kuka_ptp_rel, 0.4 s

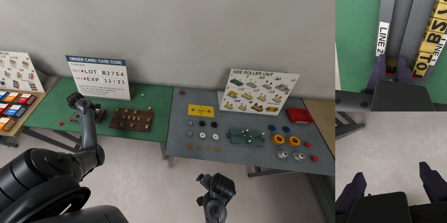R joints -1 10 -36 114 24 -108 13, 350 -100 922, 0 0 -100, 0 -100 0, 94. L joints 3 18 63 81 35 -101 27, 181 711 897, 0 0 -100, 82 58 0, 21. Torso joints 548. Base. Head 42 59. Camera 211 46 1666, 39 35 -85, 67 -74 0

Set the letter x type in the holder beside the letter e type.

L: PTP_REL {A1 -0.22, A2 0.00, A3 -0.51, A4 0.60, A5 0.19, A6 -0.56, A7 0.36}
L: GRIP(37.4)
